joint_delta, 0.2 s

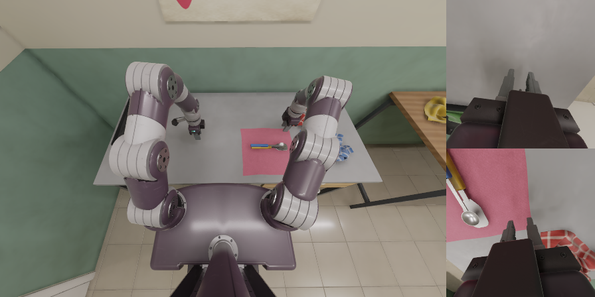R joints 21 57 2 81 0 39 -110, 522 -361 853, 1 0 -100, 100 -1 1, 27. L joints -8 31 23 98 0 28 -83, 448 135 884, 1 0 -100, -100 1 -1, 28. Torso joints 705. Base. Head 0 62. Camera 7 0 1561, 47 0 -88, 0 -100 0

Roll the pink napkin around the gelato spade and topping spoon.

R482489507514501490518500 L500499500501501499499500 B499486499
